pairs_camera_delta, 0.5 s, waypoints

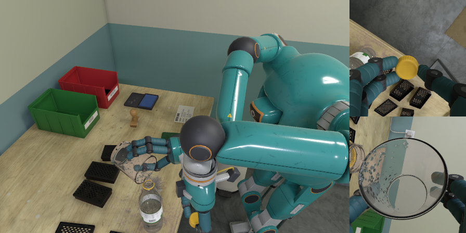R -101 110 684, -98 20 -3, -9 -60 -79, 68, tips 0 -46 145, 12 40 146, -12 38 146. L 45 216 567, 1 78 63, 28 60 -75, 22, tips 0 20 145, 12 -20 146, -12 -17 146. Camera 778, -1 -78 -63

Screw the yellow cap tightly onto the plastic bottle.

R: position x=-19 y=-9 z=+12 rotation rx=-12.6 ry=+10.4 rz=-12.5 grip=-15 thumb thumb_x=+0 thumb_y=+16 thumb_z=-2 index index_x=+0 index_y=-12 index_z=-2 middle middle_x=+0 middle_y=-12 middle_z=-2 | L: position x=+0 y=+0 z=+0 grip=-14 thumb thumb_x=+0 thumb_y=-13 thumb_z=-4 index index_x=+0 index_y=+9 index_z=-3 middle middle_x=+0 middle_y=+11 middle_z=-4
